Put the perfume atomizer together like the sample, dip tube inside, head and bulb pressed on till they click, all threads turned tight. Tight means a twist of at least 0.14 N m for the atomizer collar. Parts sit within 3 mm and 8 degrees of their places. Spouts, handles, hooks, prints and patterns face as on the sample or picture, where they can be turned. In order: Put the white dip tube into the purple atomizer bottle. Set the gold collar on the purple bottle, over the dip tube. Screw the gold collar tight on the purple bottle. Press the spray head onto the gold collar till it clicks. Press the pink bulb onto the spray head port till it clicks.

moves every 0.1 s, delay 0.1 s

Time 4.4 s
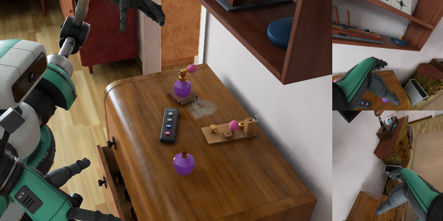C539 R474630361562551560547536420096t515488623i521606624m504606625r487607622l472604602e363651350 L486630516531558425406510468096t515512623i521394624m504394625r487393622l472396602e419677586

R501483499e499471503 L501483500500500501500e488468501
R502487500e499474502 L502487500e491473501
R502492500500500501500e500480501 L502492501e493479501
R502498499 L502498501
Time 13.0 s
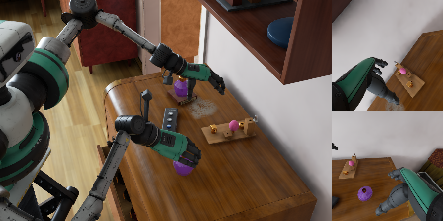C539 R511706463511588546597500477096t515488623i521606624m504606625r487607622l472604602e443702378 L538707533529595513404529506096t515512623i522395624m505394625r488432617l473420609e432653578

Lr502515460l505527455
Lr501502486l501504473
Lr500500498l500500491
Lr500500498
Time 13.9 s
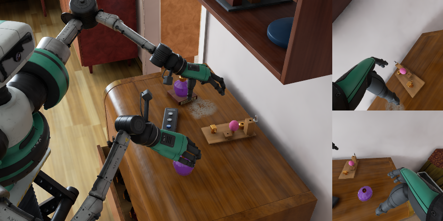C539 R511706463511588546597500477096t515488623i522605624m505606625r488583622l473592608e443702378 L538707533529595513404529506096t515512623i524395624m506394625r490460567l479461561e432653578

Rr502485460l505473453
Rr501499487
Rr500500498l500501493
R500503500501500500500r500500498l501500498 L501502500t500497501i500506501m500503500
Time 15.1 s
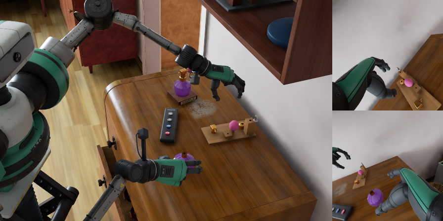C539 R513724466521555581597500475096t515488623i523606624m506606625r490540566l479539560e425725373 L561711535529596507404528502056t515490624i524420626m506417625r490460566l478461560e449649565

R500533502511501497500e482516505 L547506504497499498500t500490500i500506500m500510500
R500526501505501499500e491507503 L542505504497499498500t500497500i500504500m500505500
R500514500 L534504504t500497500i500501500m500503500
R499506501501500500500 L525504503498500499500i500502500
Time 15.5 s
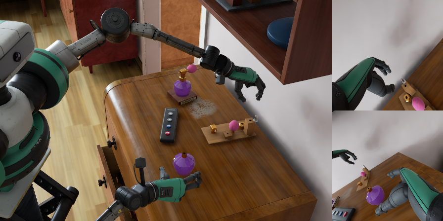C539 R514737467524538589596500474096t515488623i523606624m506606625r490540566l479539560e416734375 L581713535529596502404529500033t515478624i524430626m506429625r490460566l478461560e462656552

L513502502t500491499i499505499m500505499r500499498l501499498
L504501501t500499500i500501500m500501500r500499500l501500500
Lt499500500i500499500r500500501
Lt500503500l500500501
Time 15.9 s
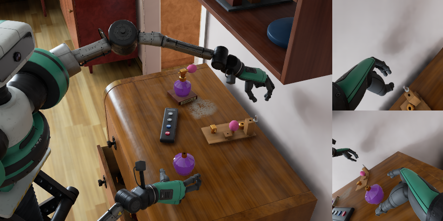C539 R514738467524537589596501474096t515488623i523606624m506606625r490540566l479539560e415734375 L587714536529596500404529499025t515473624i523434625m506433625r490460565l479461559e467663548

Lt500501500
Li500499500
L500502501
R500502499
hold
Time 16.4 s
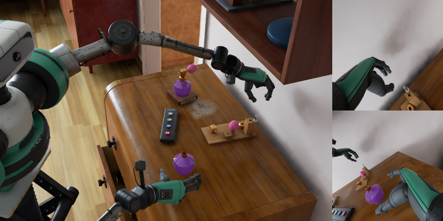C539 R514738467524537589596501474096t515488623i523606624m506606625r490540566l479539560e415734375 L587714536529596500404529499029t515476624i524431626m506431625r490460566l479461560e467663548

hold
R500501500
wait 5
R501501508t500505501i500493501m500495500 L497504496t500498500i500502500m500501500
R502502517 L495508492t501494499i500504499m500503499r500500498l500500499
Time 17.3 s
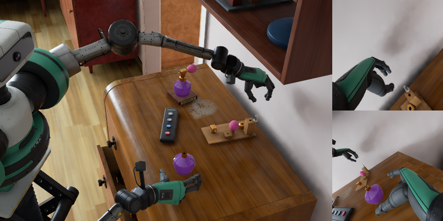C539 R514738467524537589596500473096t515488623i523605624m506606625r490540566l479539560e415734375 L587715536529596500404529499030t515476624i524431626m506431625r490460566l479461560e467663548

R504505525t500504501m500495500 L494513490500499500500t500499500i500501500m500501500r500500499
R505507528t500504501m500499500 L493516489t500495499i500503499m500503499
R506509528499500499500t500510502i500496501m500496500r500501498l500500499 L495518492t500502501i500499501m500499501r500500501l500500501
R506510525t500502500i500499500m500499500r500501500l500499500 L497517495
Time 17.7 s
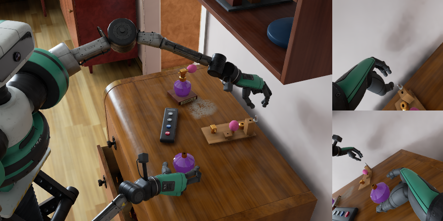C539 R516740478524537590596500474091t515494625i523598625m506601625r490540566l479539560e417737383 L585720532530596500404530498022t515471624i524434625m506434625r490460565l479461559e467661547

R505509520t500506501i500497501m500496500r500500499l500500499 L498515497
R503507514t500496499i501502500m500499500r500500501l500500501 L498511499
R501504508 L499506500
Rm500501500
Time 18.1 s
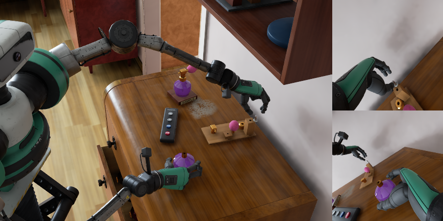C539 R518743485524538589596500474085t515498625i524597626m506598625r490540566l479539559e419739392 L584725531529596500404529498026t515474625i524432626m506432626r490460566l478461560e467662546

hold
hold
L500509500500501500500
L500516501
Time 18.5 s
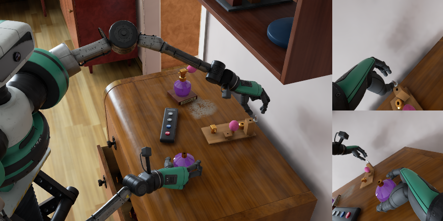C539 R518743485525538589596500474088t515495624i524598626m506599625r490541566l478539560e419739393 L584725531530596500404530498026t515474625i524432626m506432626r490460566l478461560e467662546

L500518501
L499515500
L499509499
hold
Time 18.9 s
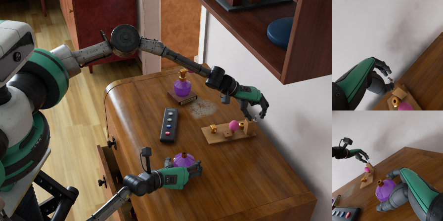C539 R518743485525538589596500474088t515495624i524598626m506599625r490541566l478539560e419739393 L584732531529596500404529499027t515474625i524432626m506432626r490460566l478461560e468665545

hold
hold
L500501500t500494500i500507500m500506500
hold
Lt500494499i500508499m500506499
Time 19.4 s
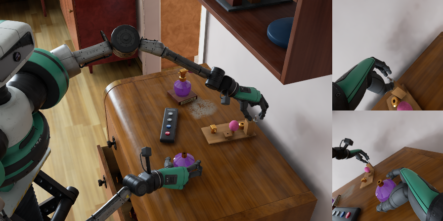C539 R518743485525538589596500474088t515495624i524598626m506599625r490541566l478539560e419739393 L584732531529596500404529499021t515471625i524436626m506435626r490460566l478461560e469665545

Lt500494499i500508499m500506499
Lt500495500m500506500
Li500505500
Lt500497500i500505500m500505500
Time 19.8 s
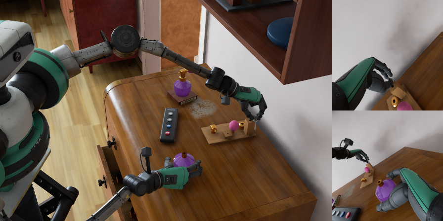C539 R518743485525538589596500474088t515495624i524598626m506599625r490541566l478539560e419739393 L584732531529596500404529499006t515465624i524444625m506443625r490460566l478461560e469665545

Lt500495500i500505500m500506500
Lt500499499i500501499m500501499
Lt500494498i499501499m500502498r500500499l501500499
Lt500490496i499502498m500504496r500500497l501500497
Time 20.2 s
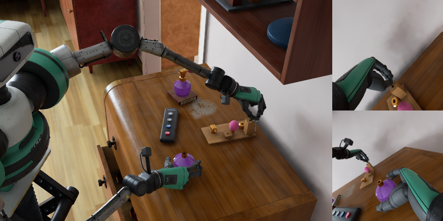C539 R518743485525538589596500474088t515495624i524598626m506599625r490541566l478539560e419739393 L584732531529596500404529499002t516464625i524449625m506444626r490460566l478461560e469665545

Lt500489496i499503499m500506497
Lt500491497r500500497l501500497
Lt499494498i499501500r500500497l501500497
Lt499496499m499505498r500500497
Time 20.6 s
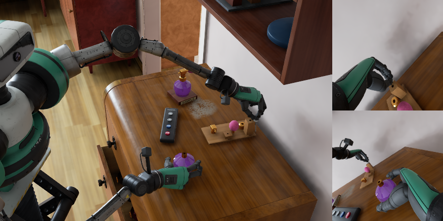C539 R518743485525538589596500474088t515495624i524598626m506599625r490541566l478539560e419739393 L584732531529596500404529499000t517461623i523450624m506444625r490460563l479461557e469665545

Lr500500497l500500498
Lr500500497l500500498
Rt500501500i500499500 L499494500t499494498l500500498
Rt500506501m500497500r500500499l500500499 L499483500
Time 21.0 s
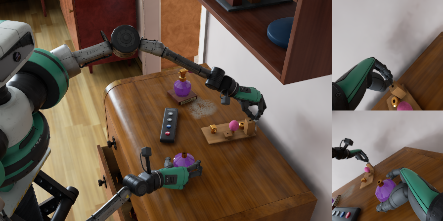C539 R518743485525538589596500474088t515495624i524598626m506599625r490541566l478539560e419739393 L584732531529596500404529499000t516462624i522449624m506445625r491460559l479461554e469665545

R500501500t500502500m500498500r500499500 L500470500t498494498r499499499l500499499
Rt500503500m500498500 L500458499
Rt500511501i499495501m500494500r500500498l501500498 L493456495500503500500
Rt499500500i500501500m500499500r500501500l501500500 L482461488500508501500r500498499l500499499
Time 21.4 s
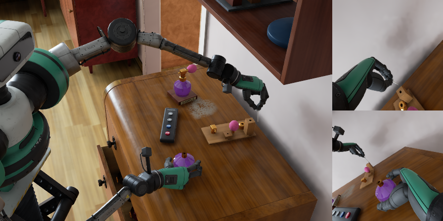C539 R518743485525538589596500474082t515499625i524597626m506596625r490540566l478539559e419739393 L584717531530596500404530499000t516461624i522449624m506444625r490460558l479460552e467661547

Rt500507500i500497500m500495500r500501499l501500499 L469474482500513501500
Rt500494499i500501499m500503500r500500501l500500501 L459488475500518500500t499493498i500502499m500505498
R500501500l500500501 L454499471500521500500t499492498m500506498r500499499
L452502469499522500500t499491497i500503499m500506497
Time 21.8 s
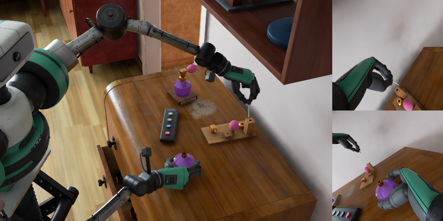C539 R518743485525538589596500474077t515502625i524595626m506594625r490540565l479539559e419739393 L571708523529596495406529519000t516461624i523450624m506444625r490458557l478459552e458654558

L452502468499522501500m500507497r500499499
L452502468499522501500l500499499
L452502469499522501500t498492497
L452502470500522501500
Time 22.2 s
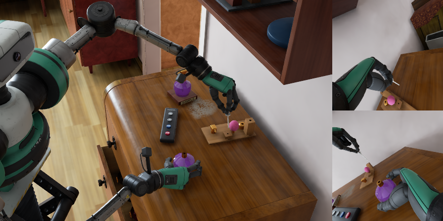C539 R518743485525538589596500474082t515498625i524596626m506596625r490540566l479539559e419739393 L551708509526596486417529547000t516461624i523451624m506444626r490457556l478458551e448657570

L453501469500522501500
L453501469499522501500
L455503471499520501500
L459504474499519501500
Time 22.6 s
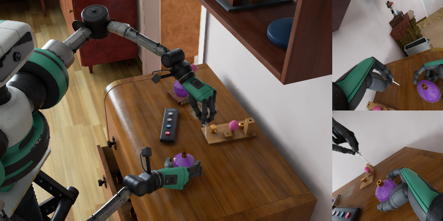C539 R518743485525538589596500474082t515498625i524596626m506596625r490540566l479539559e419739393 L531707496520596479435529571000t516461624i523451624m506444626r490457556l478458551e442663576

L467507479500515501500
L477512486500510501500
L487513492499506501500t497494498i500499500
Lt497495498m500506497
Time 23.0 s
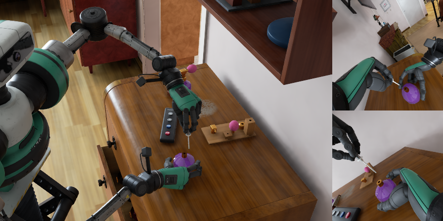C539 R518743485525538589596500474082t515498625i524596626m506596625r490540566l479539559e419739393 L519710489515596476450529581000t516461624i523451624m506444626r490457556l478458551e440666578

L499503499
L500502500500500500500
Ll501501501
L500502500501500501500
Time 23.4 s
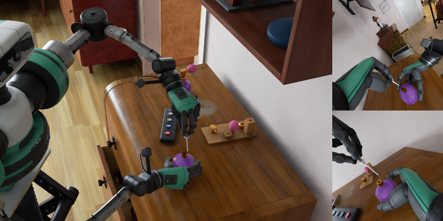C539 R518743485525538589596500474082t515498625i524596626m506596625r490540566l479539559e419739393 L518711488515596475451529582000t515462624i523450624m506444625r490457556l478458551e440666578

L499504499503500502500
L498505499505500503500
L497506499505500504500t498493498l500499500
L497505499505500504500
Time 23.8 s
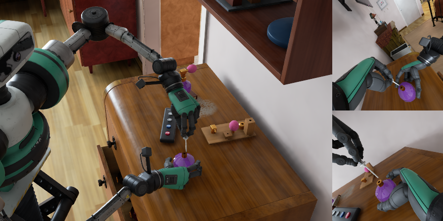C539 R518743485525538589596500474082t515498625i524596626m506596625r490540566l479539559e419739393 L518713488511597479450524583000t515462624i523450624m506444625r490457556l478459551e441665577

L498506499504500503500
L499506500i500501500
L500507500m500507497
L500507500t498493498
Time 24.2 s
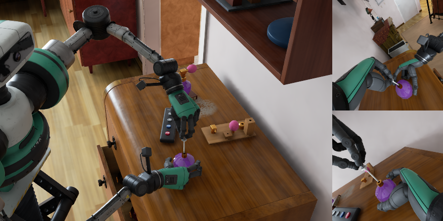C539 R518743485525538589596500474082t515498625i524596626m506596625r490540566l479539559e419739393 L517715488508598483449518584000t515461624i523450624m506444625r490457556l478458551e442663576

L500507500t498492497
hold
hold
L500502500
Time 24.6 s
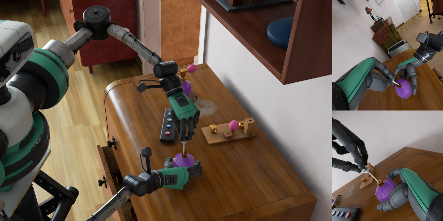C539 R518743485525538589596500474082t515498625i524596626m506596625r490540566l479539559e419739393 L517717488508598483449518584000t515461624i523451624m506444626r490457556l478458551e443663576

L500507500
L500513500
L500517500
L500519500
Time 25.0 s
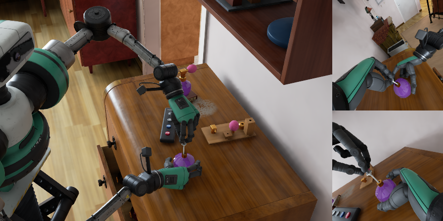C539 R518743485525538589596500474082t515498625i524596626m506596625r490540566l479539559e419739393 L517720488508598483449518584000t515461624i523451624m506444626r490457556l478458551e443664575

L499520500
L499519500
L500516500
L500513500
